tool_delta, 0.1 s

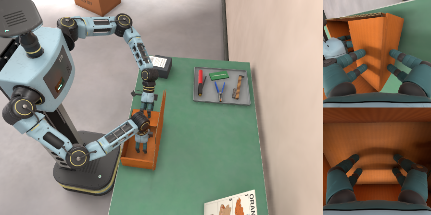R -99 1204 604, 0 100 0, 15 0 99, 73, tips 19 -46 131, 19 43 131, -19 45 131, -19 -45 131. L -85 1142 735, -9 78 -61, 11 62 78, 45, tips 19 31 117, 19 -30 117, -19 -30 117, -19 30 117. Base. Camera 1220, 0 82 57, 100 0 0

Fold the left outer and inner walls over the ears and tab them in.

R501499506500500500502t500501500i500503500m500501500r500499500 L498512519459500500497t500499498i500502499m500502498r500499500 B500500500
